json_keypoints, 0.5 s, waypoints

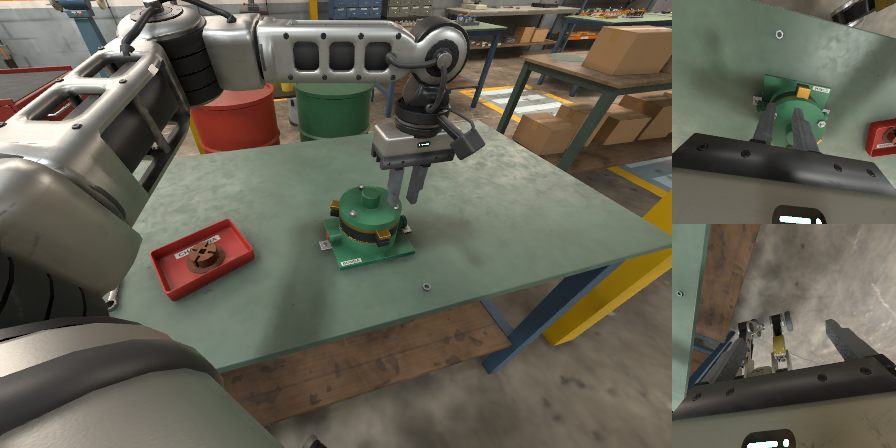R 341 -215 1067, 0 0 -100, 0 -100 0, 110. L 470 156 996, 1 1 -100, -74 67 0, 24. Base. Head 34 43. Camera 109 47 1270, 61 41 -68, 56 -83 0
{"right": {"points": [341.5, -214.6, 1187.2, 341.5, -149.6, 1067.2, 341.4, -279.6, 1067.2]}, "left": {"points": [469.2, 155.2, 1116.1, 453.7, 170.5, 996.1, 486.1, 141.3, 996.1]}, "base": [0.0, 0.0, 0.000], "head": [0.595, 0.750]}

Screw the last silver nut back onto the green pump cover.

{"right": {"points": [341.5, -214.9, 1187.1, 341.5, -149.8, 1067.1, 341.4, -279.8, 1067.1]}, "left": {"points": [439.4, 85.8, 1050.5, 417.8, 83.4, 930.5, 461.3, 87.6, 930.6]}}
